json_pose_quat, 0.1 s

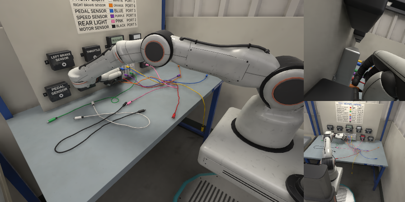R 846 -10 48, 32 -53 -79, -8 -84 54, 0, tips 23 54 154, 28 80 157, 9 64 89, -14 62 79, -31 60 72. Base. Camera 86 503 422, 57 -64 -52, -76 -65 -2
{"arm": {"position": [0.846, -0.010, 0.048], "rotation": [0.282, 0.945, 0.006, 0.166], "gripper": 0.000, "thumb": [0.023, 0.054, 0.154], "index": [0.028, 0.080, 0.157], "middle": [0.009, 0.064, 0.089], "ring": [-0.014, 0.062, 0.079], "little": [-0.031, 0.060, 0.072]}, "base": [0.000, 0.000, 0.000]}

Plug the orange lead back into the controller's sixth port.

{"arm": {"position": [0.852, -0.008, 0.048], "rotation": [0.283, 0.944, 0.005, 0.169], "thumb": [0.029, 0.071, 0.144], "index": [0.029, 0.061, 0.145], "ring": [-0.014, 0.062, 0.078], "little": [-0.030, 0.059, 0.072]}}
